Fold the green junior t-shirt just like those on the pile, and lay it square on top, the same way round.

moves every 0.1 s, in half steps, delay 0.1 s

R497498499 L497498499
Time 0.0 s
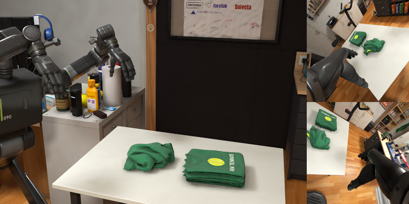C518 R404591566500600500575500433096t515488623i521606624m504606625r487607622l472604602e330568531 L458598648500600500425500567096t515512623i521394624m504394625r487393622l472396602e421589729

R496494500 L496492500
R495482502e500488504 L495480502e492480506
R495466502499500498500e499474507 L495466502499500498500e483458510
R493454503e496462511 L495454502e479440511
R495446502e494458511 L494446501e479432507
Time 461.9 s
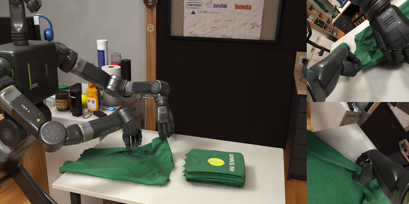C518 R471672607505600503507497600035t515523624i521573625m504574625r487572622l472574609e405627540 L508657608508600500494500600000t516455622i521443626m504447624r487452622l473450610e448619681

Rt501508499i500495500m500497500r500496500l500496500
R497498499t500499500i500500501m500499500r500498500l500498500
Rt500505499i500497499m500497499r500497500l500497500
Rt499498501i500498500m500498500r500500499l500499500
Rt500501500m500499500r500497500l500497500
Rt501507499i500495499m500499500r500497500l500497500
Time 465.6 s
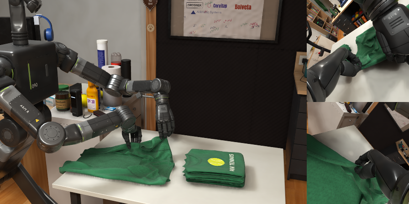C518 R471669607506600506509494599000t516545622i524556626m504555624r487550622l472552609e405627538 L508654604508600502494498600000t516455622i521443626m504447624r487452622l473450610e450618678

R495486493506502499500 L494488476
R494488492506504499500 L492490473502498499500
R495488489506504499500 L494492472504498500500
R494488487505504498500 L493494468504496500500
R493490484505504498500 L491494465504494500500
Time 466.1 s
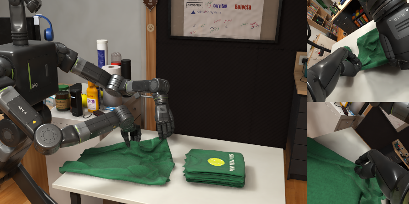C518 R470665604507599511512488599000t516545622i524556626m504555624r487550622l472552609e402628534 L507652596508600505490496599000t516455622i521444626m504447624r487452622l473450610e451616672

R491490480506504499500 L489496461504494500500
R490490476508504499500 L488496457504494500500
R490492476508504499500 L485496456504494500500
R489494474508506499500 L485496456506496499500
R490494476508506499500 L488496457506494499500
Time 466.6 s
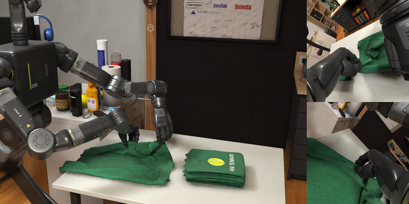C518 R468664599509598517516482597000t516545622i524556626m504555625r487550622l472552609e397630529 L504652586507599510485491599000t516455622i521444626m504447624r487452622l473450610e452615664

R489498474508504499500 L489498459504492500500
R490502476508504499500 L487506460504492500500
R491504475508504499500 L487510460504492500500
R490506478508504499500 L489516461506492499500
R490508478508504499500 L491518465506492499500
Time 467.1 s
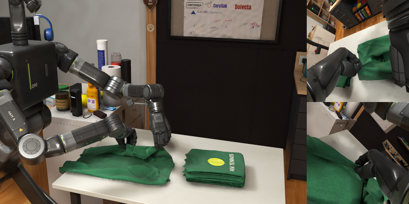C518 R466664593511596524520474595000t516545622i524556626m504555625r487550622l472552609e391633524 L502654575505599516478486597000t516455622i521444626m504447624r487452622l473450610e452614653

R492508482508502499500 L491520469504492500500
R493508484508502499500 L491520474504492500500
R494506487505504498500 L492518477504492500500
R493508488505504498500 L494516481503494501500
R493508490505502498500 L495516483503494501500
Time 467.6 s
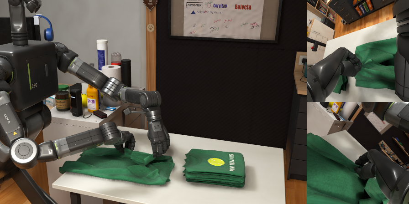C518 R465667589513594530522468592000t516545622i524556626m504555625r487550622l472552609e386635522 L500660568503598520472482594000t516455622i521444626m504447624r487452622l473450610e450613645

R494508492504502500500 L496516486504494500500
R495508493504502498500 L496516486504494500500
R497508493504502498500 L497516488
R496510495504502498500 L495516489502496499500
R497508497504502498500 L497516493503496501500
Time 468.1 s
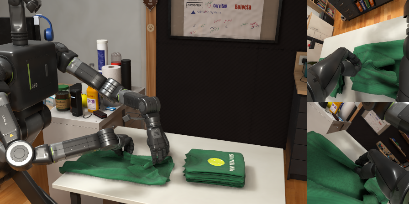C518 R464669586515593533523464590000t516545622i524556626m504555625r487550622l472552609e383636521 L499664565502597523468479592000t516455622i521444626m504447624r487452622l473450610e449613641

R497504499
hold
L499498503
hold
R498498501
hold
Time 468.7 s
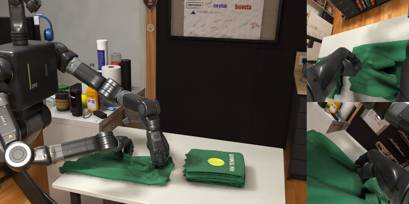C518 R464670586515593534523463590000t516545622i524556626m504555625r487550622l472552609e382637522 L499666564501597524467477592000t516455622i521444626m504447624r487452622l473450610e448613638

hold
R499498503
L499498503
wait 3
R499500503 L497500499
R499502503 L497504497
R498504501 L496508495
R498506501 L496508495
R498506501 L496508495e502494495
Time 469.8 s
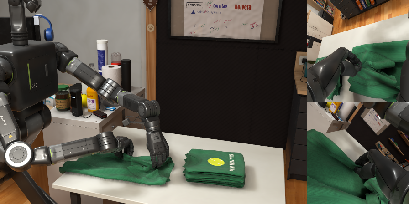C518 R464671586515593534523463590000t516545622i524556626m504555625r487550622l472552609e382637522 L499667564501597524467477592000t516455622i521444626m504447624r487452622l473450610e447613638

R497504503t503522489 L496506495t503477488e503492497
Rt502516493i497487495m500495498r500501500l500501500 Lt502484493i499516494m500505498r500498500l499498500e504494498
R498498501t500501499i497496498m500500499r500505500l500505500 Lt500497499i499507497m500500499r500494500l500497499
Rt499491502i498502499m500503500r500507500 Lt499508502i499499499m500495501r500490500l500492500
R497496499t500490503m500503501r500507500l500506500 L498496501t499510502r500493500
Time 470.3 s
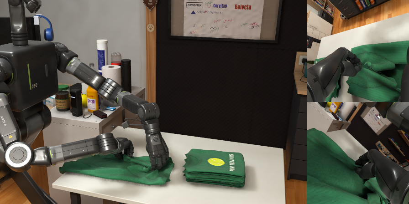C518 R464672586515593534524463590000t515544622i522556626m504556624r487553622l472555609e382638522 L499669562501597524467477592000t516456622i521443626m504446624r487448622l473448609e448612637

Rt501490503i499502500m500503501l500505500 Lt499510502i500499499m500496501r500495500l500494500
Rt500494501i499504501m500503501r500504500l500505500 L498496501i500498500m500498500r500497500l500495500
R500496500 Li500497500m500498500r500497500l500495500
Ri500502500l500502500 Lt500501500m500498500r500497500
R497496499t500498500i501503500m500503500r500503500l500503500 L498496501t500502500i500496500m500496500r500496500l500496500
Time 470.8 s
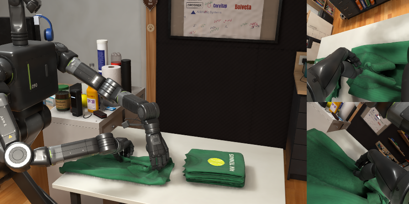C518 R464672586515593534523463590013t515533625i520561626m504560626r487561622l472562609e381638522 L499669562501597524467477592011t515467625i521441625m504441625r487440622l473438609e448612637

R497496499t500499500i501501500m500502500r500502500l500502500 L498494501i500498500m500498500r500498500l500498500
Rt500496500i500504500m500504500r500504500l500504500 Lt500504500i500496500m500496500r500496500l500496500
R498496501t500498500i500501500m500502500r500502500l500502500 Lt500502500i500498500m500498500r500499500l500498500
R498496501t500495500i500505500m500505500r500505500l500505500 L499496503t500504500i500496500m500496500r500496500l500496500
R497496499
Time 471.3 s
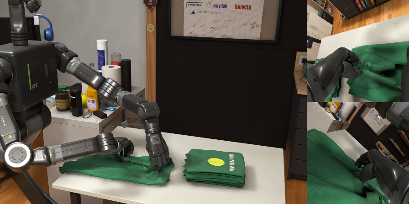C518 R464671585515593534523463590020t515530625i521564625m504564626r487565622l472567609e381638521 L499668562501597524467477592019t515470625i521436625m504436625r487436622l473433609e448612637

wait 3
Rt500498500i500501500m500501500r500501500l500501500 Lt501502500i500498500m500498500r500499500l500498500
Ri500502500l500502500 L498496501r500498500
Rr500501500
R498496501
Rt500499500i500501500m500502500r500502500l500501500 L499494503t500501500i500499500m500499500r500499500l500499500
R499494498498500501500 L499482503
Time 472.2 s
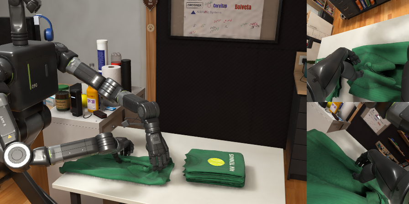C518 R464671585515593534523463590030t515524625i521569626m504569626r487569622l472572609e381638521 L499668562501597524467477592028t515474625i521432625m504432625r487431622l472429609e448612637

R496492495t500498500i500501500l500501500 L499468503t500502500i500498500m500498500r500498500l500498500
R495490493496502502500i500502500m500502500r500502500l500502500 L498460505
R494488492495502502500 L497460508t500502500i500498500m500498500l500498500
R494484492495502502500t501497500i500502500m500502500r500502500l500503500 L498462510t500502500r500499500
R493482490494502501500t501498500l500501500 L498464510i500499500m500499500
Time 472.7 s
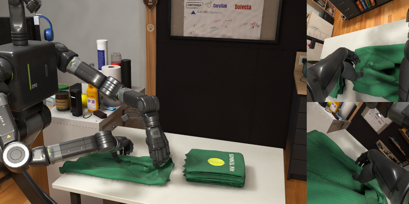C518 R463670583515594532525465591034t514523625i521572626m504572626r487572622l472574609e381637519 L498661563501597524467478592032t515476625i521429625m504429625r487429622l472427609e450610639

R493480488494502501500t500497500i500502500m500502500r500502500l500502500 L498466514498504501500l500499500
R490478487493502503500 L496466517497506499500t500501500i500499500m500499500r500499500
R485472487491504504500 L497468523497508499500l500499500
R483466486486506504500 L497468528496508500500t500501500i500499500m500499500r500499500l500499500
R478462486485508505500 L495470533496508500500
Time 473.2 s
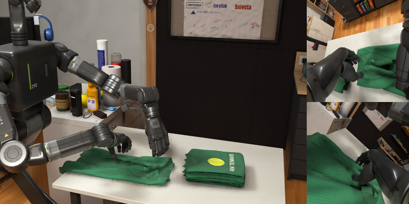C518 R460664579513596524528473592040t515519625i521574626m504574626r487575622l472576609e380633514 L498652567502597522471480594035t515478625i521428625m504428625r487428622l472426609e452609646

R475460483485508505500 L496470537497506499500t500501500i500499500m500499500r500499500l500499500
R471462484487506506500 L496472541497506499500
R471464484487506506500 L497474543496508500500t500501500i500499500l500499500
R472470486487506506500 L496478545496508500500
R473474488487506506500 L497480547498506501500t500501500m500499500r501499500l500499500
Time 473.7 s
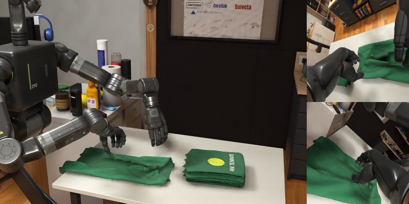C518 R454655574510599512535485593040t515519625i521574626m504574626r487575622l472577609e379629508 L498645576505598519476483596037t515479625i521427625m504427625r487427622l472425609e454611655

R471476489487506506500 L499484546498506501500
R469478490489504505500 L497486547498506501500t500501500i500499500
R469482490489504505500 L497488547497506499500r500499500
R472484491489504505500 L498490545497506499500
R481488495 L498494529
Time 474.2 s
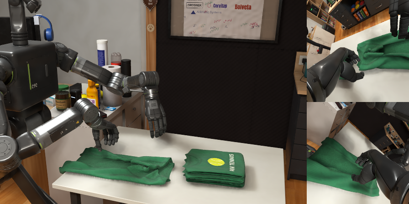C518 R446649570506600500540498592040t515519625i521574626m504574626r487575622l472577609e377625503 L497641589506599516482486597040t515480625i521426625m504426625r488425622l472424609e454612669

hold
hold
hold
hold
R497494497504506498500t500499500i500501500m500501500r500501500l500501500 L494496501493494499500t500501500m500499500l500499500
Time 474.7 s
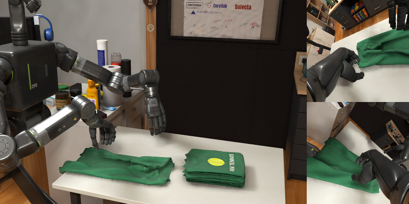C518 R445649570505600498540500591040t515519625i521574626m504574626r487575622l472577609e377624503 L497641591506599515484486598040t515480625i521425625m504426625r488425622l472424609e454612670

R496490491509512496500i500502500l500502500 L487494501488490499500t500502500i500499500m500498500r500499500l500498500
R494490485511516495500t500499500 L483494501486488498500
R492490486513516494500t500498500m501502500r500502500 L483494501484488498500t500502500i500498500r500498500l500498500e488514527
R492490486513516494500l500501500 L484494498483486496500
R494490485514516496500i500501500l500501500 L485494500483486496500t500502500i500498500m500499500r500498500l500498500
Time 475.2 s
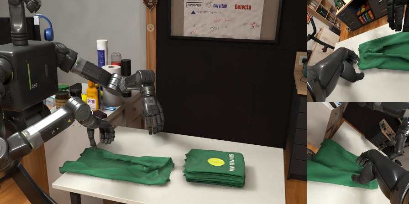C518 R444647567508600505549492587043t515518625i521576626m504576626r487576622l472578609e371625500 L495640590507600506475496597043t515482625i521424625m504424626r488424622l472422609e451616675

R494492485514516496500t500499500m500501499l500501500 L482496499484486498500i500499500
R494490485513516494500t500498500i500502500m500502499r500502500l500502500 L481496502482484499500t501502500i500499500m500498500r500498500
R492490486515518494500 L478496501481484497500i500499500
R492490486515520495500t500498500i500502500l500502500 L478494501481484495500t500502500i500498500m501498500r500498500l500498500
R492490486517520495500m500501500r501501500 L477496502479482496500
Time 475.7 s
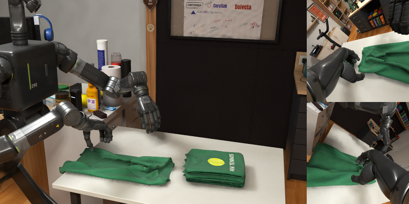C518 R443645564514598516561479576047t515516625i521578626m504578625r487579622l472580609e360625497 L490639590509599491462511592047t515484625i521422625m503422626r488421622l472420609e446622682

R494490485516522493500t500498500i500502500m500502500r501502500l500502500 L477498503477480497500t500502500i500498500m500498500r500498500l500498500
R492492486516522493500r500502500 L476498504478480499500
R492492486518524492500t500498500i500502500m500502500r500502500l500502500 L474498505477480497500t500502500i500498500m500498500r500498500l500498500
R493492488521524493500t501498500i499502500r500502500 L471498504476480495500t500502500i500498500m500498500
R493494490521524493500t501498500i499502500m500502500r500502500l501502500 L471498504476480495500t500502500i500498500m500498500r500498500l501498500
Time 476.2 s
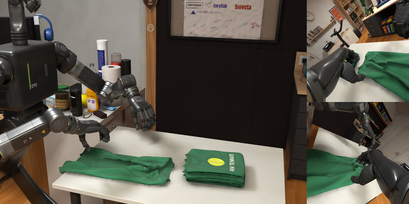C518 R441642560524593527573464558052t514513625i522580626m504581625r488581622l472583609e347626496 L485639589515595474448530580052t515487625i521420625m504420626r488419622l472417609e437630688

R493494490519526494500t500498500i500502500r500502500 L472500506474478496500t500502500i500498500m500498500
R494496492520526491500t500497500i500502500m500502500r500502500l500502500 L471500508474478496500t500502500i500498500m500498500r500498500l500498500
R496498495520526491500i500502500m500502500r500502500l500502500 L471500508474478496500t500502500i500498500m500498500r500498500l500498500
R497500497520526491500t500498500i500503500m500503500r500502500l500502500 L470502511474478496500t500502500i500498500m500498500r500498500l500498500
R496500500513524485500t500497500i500503500m500503500r500503500l500502500 L470504511478482490500t500503500i500497500m500497500r500497500l500498500
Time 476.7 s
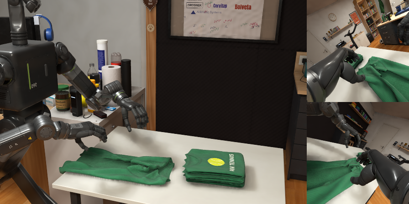C518 R440641558539584538581449529059t515510625i521584626m504584625r488584622l472587609e332631502 L477638590527585455435550557059t515490625i521416625m504416626r488416622l472413609e416644691

R495500502506520478500l500502500 L470504511482490484500l500498500
R495502504502518475500t500497500i500503500m500503501r500503500l500502499 L470504511485494480500t500504500i500497500m500497500r500497500l500498499
R495502504500518476500t500497500i500503500r500503500l500502499 L471504513487494480500i500497500m500497500r500497500l500498499
R495504504500518476500t500496500i500503500m500503500r500503500l500503499 L471506513487494480500t500504500i500497500m500497500r500497500l500497499
R495504502501518478500i500503500m500503500r500503500 L470506511487494481500i500497500m500497500r500497500
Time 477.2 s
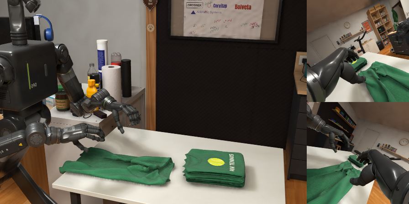C518 R440641558559573534574434513067t515506625i521588626m504588626r488588622l473588610e322638514 L470639593541574446438566543067t515494625i521412625m504412626r488412622l473412610e399650692

R493504503501518478500t500497500i500503500m500503500r500503500l499505498 L470508511487494481500t500503500i500497500m500497500r500497500l500495498
R493504505499516478500t500497500i500503500m500504500r500503500l500504498 L472508510486494482500t500503500i500497500m500497500r500497500l500496499
R493506505499516478500t500497500i500503500r500503500 L474510511486494484500t500503500i500497500m500497500r500497500
R495506504502514479500t500497500i500503500m500503500r500503500l500505498 L475510509488494483500t500503500i500497500m500497500r500497500l499496498
R496504506501514482500l499505498 L477508508489494485500
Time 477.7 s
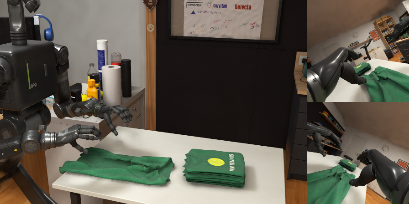C518 R438641559577559523560420503077t515501625i521592626m504593626r487593622l473591608e312644531 L462640596555558441449580531076t515499625i521408625m504408626r488407622l473406608e376653690

R498504505501514482500t500497500i500502500m500503500r500503500l499505498 L477508508489494485500t500503500i500498500m500497500r500497500l500498499
R496506506501512482500 L478508510489496485500i500498500l500498500
R496506506501512482500t500498500i500502500m500502500r500502500l499504498 L479510511490496487500t500502500i500497500m500498500r500498500l500498499
R496506506502512484500i500502500 L480508509491496489500
R497506503501512487500t500498500i500502500m500502500r500502500l500504498 L480508509493496488500t500502500i500498500m500498500r500498500l500498499
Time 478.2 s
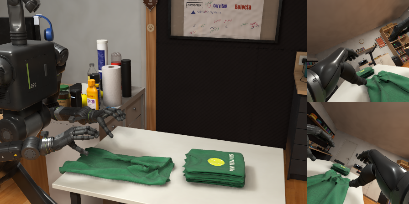C518 R437642560588545514546411495084t515497625i521596626m504596626r487597622l473595607e307645543 L456641598565544439459589520084t515503625i521404626m504404626r487403622l472403606e357652683

R498506505501510487500 L482508508493496488500
R498506505501510487500t500498500i500502500m500502500r500502500 L483508510493496488500t500502500i500499500m500498500r500498500l499496498
R498506505501510487500 L482508508491496489500
R498506505501510487500 L484508507492496491500l500497499
Rl499503499 L491506504
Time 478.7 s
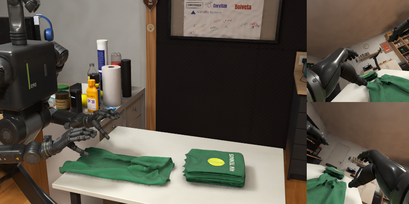C518 R436643560594533505533406491090t515494625i521599626m504599626r487599622l473597606e306646551 L451643601572532438469594512089t514506625i521401625m504401626r487401622l472404606e346648677

hold
R503500501500500500500 L503500501500500500500
hold
hold
B497500500
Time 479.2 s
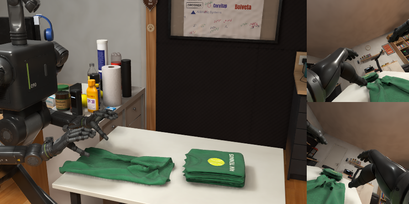C518 R435644561596529503529405490090t515494625i521600626m504599626r487599622l472599605e307647553 L449644601573529438471595510090t514506625i521401625m504401626r487401622l472400605e344648675

B490500500
B479500500
B469500500
B459500500
B453500500
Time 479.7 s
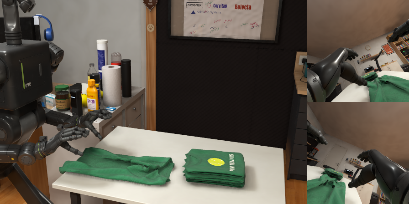C518 R426644564596529503529405490090t515494625i521600626m504599626r487599622l472599605e298647556 L440644604573529438470595510090t514506625i521401625m504401626r487401622l472400605e336647678

B449500500
B448500500
R504500498 B449500501
B452500501
B458500500
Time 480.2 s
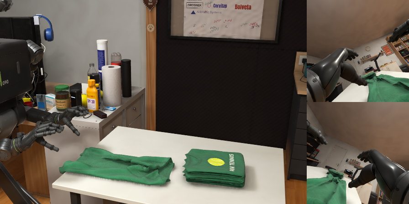C518 R399644573596529503529405490090t515494625i521600626m504599626r487599622l472599605e273647564 L413644614573529439471595510090t514506625i521401625m504401626r487401622l472400605e310648687

B466500500
B476500500
B487500500
hold
hold
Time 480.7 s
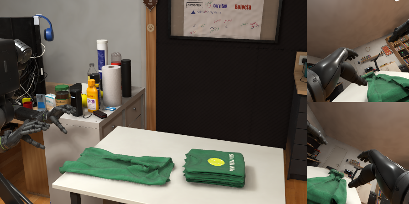C518 R386644577596529503529405490090t515494625i521600626m504599626r487599622l472599605e258647569 L400644618573529439471595510090t514506625i521401625m504401626r487401622l472400605e295648692

hold
hold
hold
hold
hold
